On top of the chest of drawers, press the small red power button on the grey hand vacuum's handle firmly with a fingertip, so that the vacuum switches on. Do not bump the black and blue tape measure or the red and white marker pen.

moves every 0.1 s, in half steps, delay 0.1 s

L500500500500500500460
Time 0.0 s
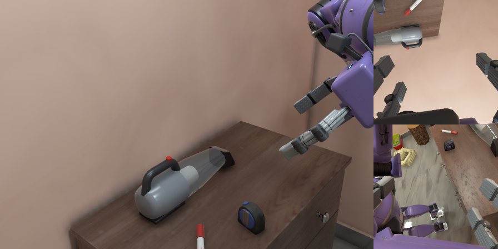C527 R627581508445565447469543585128e693610578 L538578390438572531450494413128e572546454

L496502506498502501460
L489506515496508500460e512498515
L481512527489514500460e529494525
L474516538486518501460e525504535
L468518549484522502460
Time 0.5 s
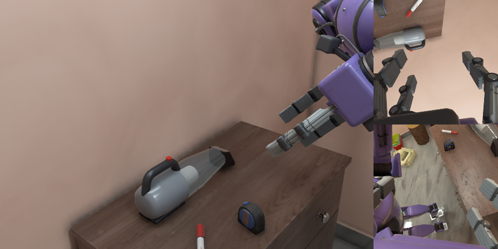C527 R627582508445565447469543585128e693610578 L535580394440573532444489418081e575546457

L459522555479526502460
L455526559477530501460
L455526561477530501460
L459526559479530502477e516524541
L459526559479530502500e529512536
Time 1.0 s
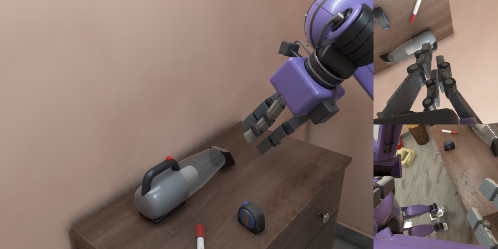C527 R627582508445565447469542585128e693610578 L524587409447579531425474439000e576554469

L459526559479530502500e522518534
L459528559477530503500
L456528558477530503500
L456530558479530502500
L458530557479530502500
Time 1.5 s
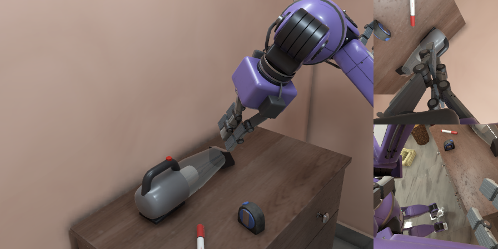C527 R627582508445565447469543585128e693610578 L511596427456585527411463473000e580564481

L458530557477530503500
L458532557477528503500
L459532559479528502500
L460534557479530502500
L459534555479530502500
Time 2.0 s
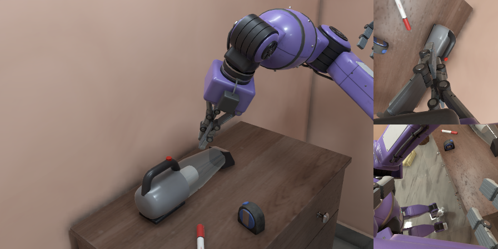C527 R627582508445565447469542585128e693610578 L500604442461590521408460503000e579573487

L459534555479530502500
L460536557480530504500
L460538557478530504500
L459538555477530503500
L462534550479528502500
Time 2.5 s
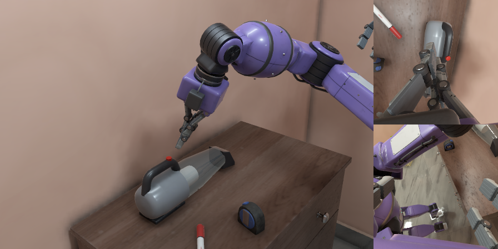C527 R627581508445565447469542585128e693610578 L489614457465593512415463537000e578584491

L466532544484524502500
L474528536486520503500e498516505
L479522530488516503500e502514506
L487514520492512501500
L490512513496508500500
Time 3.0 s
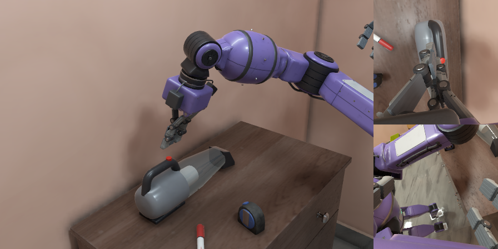C527 R627582508445565447469543585128e693610578 L482621468466594505425469558000e577591493

L494504507498504501500
hold
hold
hold
hold
hold
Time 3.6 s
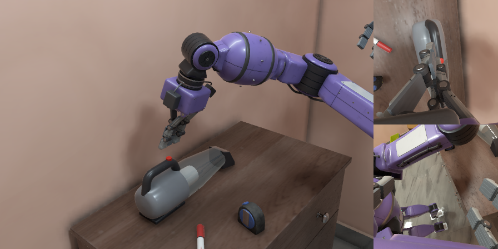C527 R627581508445565447469543585128e693610578 L481622469466594505427470561000e576593493

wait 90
L491512504
L481524507
L476534510
L476536510
L480538510
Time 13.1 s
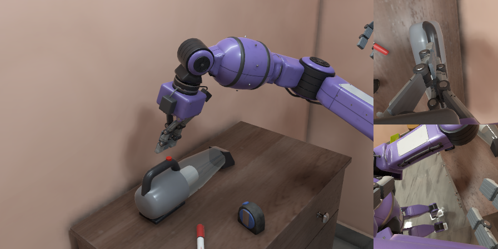C527 R627581508445565447469543585128e693610578 L477627470466594505426470561000e574595493

L486536508
L491530506
L496524501
L500520500
L500518500
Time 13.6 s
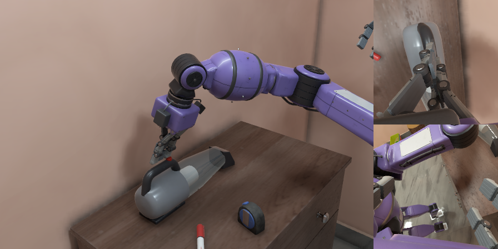C527 R627582508445565447469543585128e693610578 L474636472466594505427470561000e573600493

L500520500
L498522501
L497520503
hold
hold
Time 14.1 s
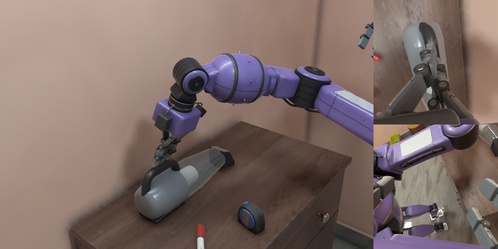C527 R628581507445565447469542585128e693610578 L474637471465594506427469561000e573601493

hold
hold
hold
hold
L495500504
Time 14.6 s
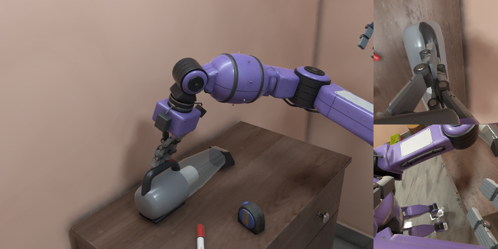C527 R628581507445565447469542585128e693610578 L474637471466594506427469561000e573601493

L497482503
L506458500
L517444493
L515460494e514460499
Le512462497
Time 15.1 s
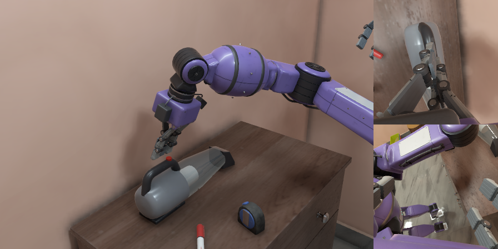C527 R627581508445565447469543585128e693610578 L475630471466594505427470561000e573597493

L500498500500500500540e514462497
L518480491500500500540e520464501
L546454480500500500540e533468508
L565440474498500501540e546464512
L574448471499500498540e548466511
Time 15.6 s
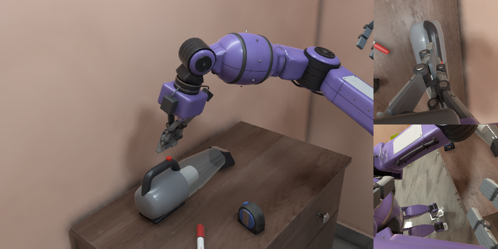C527 R627581508445565447469543585128e693610578 L481623469465594505427469561000e579587493

L574458469499500498540
L569468468499500498540
L561474474499500498540
L550480480499500498540
L533488487499500498540
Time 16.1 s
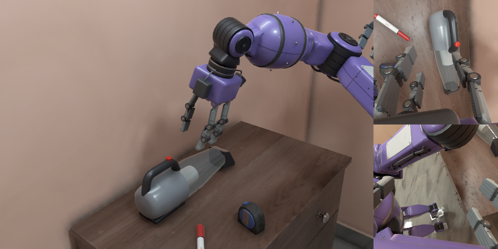C527 R627581508445565447469543585128e693610578 L500612461465594505427469561065e592580496

L520494490499500498540
L509498494499500498525
hold
hold
hold
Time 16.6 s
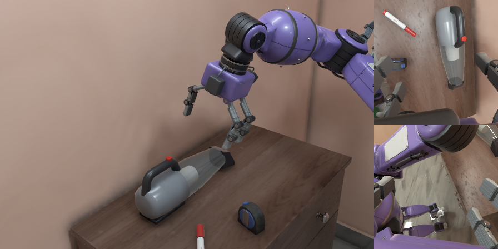C527 R627581508445565447469543585128e693610578 L505610458466594505427470561127e595579497

hold
hold
hold
hold
hold
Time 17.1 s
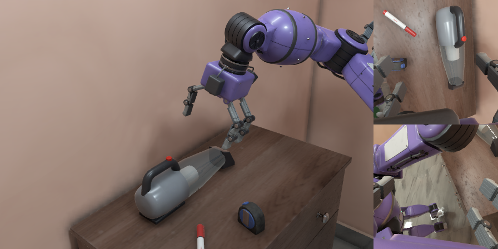C527 R627581508445565447469543585128e693610578 L505610458466594505427470561127e595579497

hold
hold
hold
hold
hold
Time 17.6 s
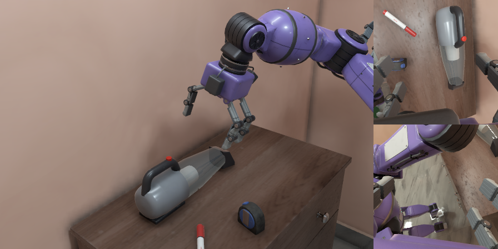C527 R627581508445565447469543585128e693610578 L505610458466594505427470561127e595579497

done
